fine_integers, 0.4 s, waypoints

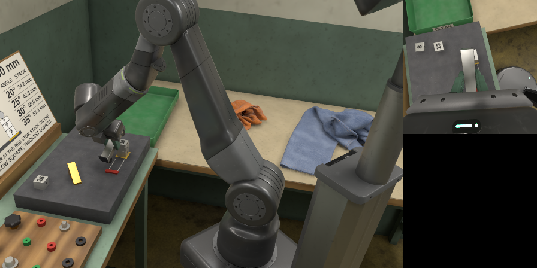R 549 126 72, 28 -38 -88, -81 -59 0, 25. Base. Camera -383 552 745, 65 -55 -52, -60 -80 8
54941,12628,7203,25440,-12959,6319,2480,0,0,0

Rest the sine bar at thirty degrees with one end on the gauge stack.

53899,11912,6203,26114,-11237,7052,0,-64,16,0
